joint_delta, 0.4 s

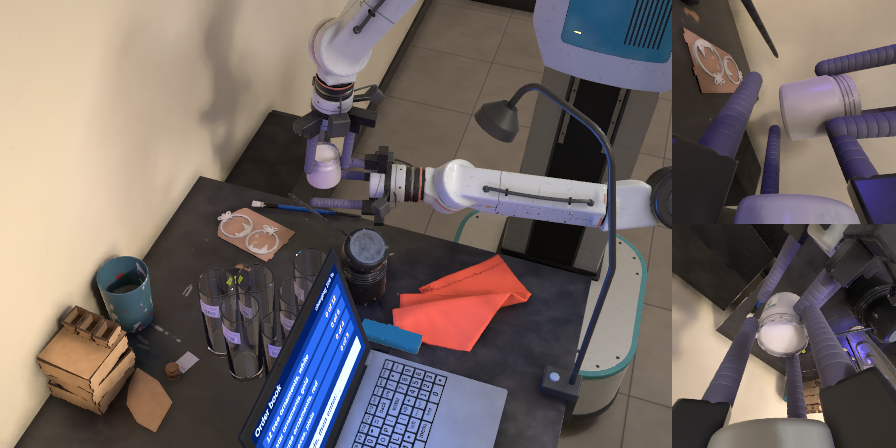R joints 142 -11 -33 124 54 -38 -57, 445 -420 922, 0 -10 -99, -11 99 -10, 59. L joints 37 -6 100 79 -31 5 -26, 448 -431 872, 26 -97 0, 0 0 100, 71. Torso joints 718. Camera 1542 -18 1964, -66 -23 -72, -34 94 1

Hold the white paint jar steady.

R501500500500500500500486 L499500501500499499500474
